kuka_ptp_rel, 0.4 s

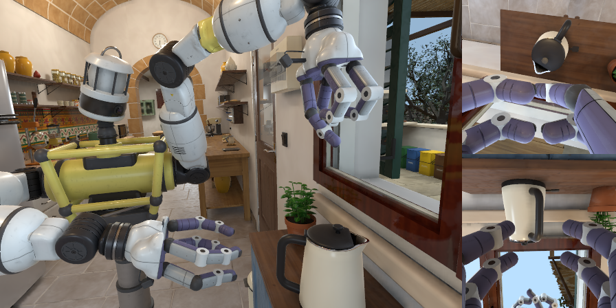R joints 95 9 -95 95 -74 9 77, 613 396 161, 4 97 -24, -100 4 0, 75, tips 30 -51 235, 29 50 235, -29 50 234, -29 -50 235. L joints 148 -10 117 73 -139 -91 -51, 664 659 438, 18 2 -98, -98 -2 -18, 0, tips 0 0 235, 29 -18 173, -29 -17 174, -29 18 173. Torso joints 458. Camera 1184 320 513, -97 17 -18, 18 98 -5

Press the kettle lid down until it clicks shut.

END
